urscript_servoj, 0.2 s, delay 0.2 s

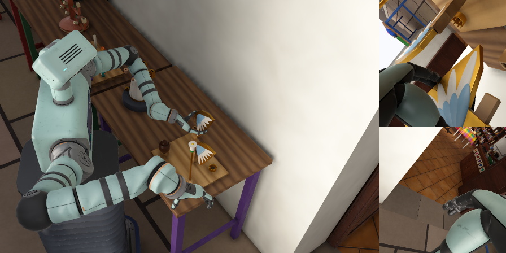R joints 42 128 -27 113 135 -67 36, 374 -423 490, 0 0 -100, 100 0 0, 81, tips 13 -10 103, 18 89 104, 3 90 105. L joints 52 58 -85 110 -20 -57 28, 531 183 182, 96 28 -7, -25 93 27, 81, tips 13 17 101, 19 -90 104, 4 -91 105. Torso joints 352. Base. Camera 221 -992 1433, 15 67 -73, 99 -15 6
servoj([0.7316, 2.2386, -0.4694, 1.9757, 2.3622, -1.1687, 0.6257]) # right
rq_move(0) # right
set_thumb([0.013, -0.010, 0.103]) # right
set_index([0.018, 0.089, 0.104]) # right
set_middle([0.003, 0.090, 0.105]) # right
servoj([0.9111, 1.0136, -1.4871, 1.9284, -0.3523, -0.9900, 0.4821]) # left
rq_move(0) # left
set_thumb([0.013, 0.017, 0.101]) # left
set_index([0.019, -0.090, 0.104]) # left
set_middle([0.004, -0.091, 0.105]) # left
set_torso([0.352])
set_base([0.000, 0.000, 0.0000])

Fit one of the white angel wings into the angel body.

servoj([0.7324, 2.2390, -0.4733, 1.9781, 2.3601, -1.1647, 0.6249]) # right
servoj([0.8252, 0.8597, -1.4733, 1.7679, -0.4304, -1.1792, 0.5394]) # left
rq_move(2) # left
set_thumb([0.011, 0.004, 0.104]) # left
set_index([0.017, -0.077, 0.107]) # left
set_middle([0.004, -0.080, 0.107]) # left
set_torso([0.353])
set_base([0.000, 0.000, -0.0001])
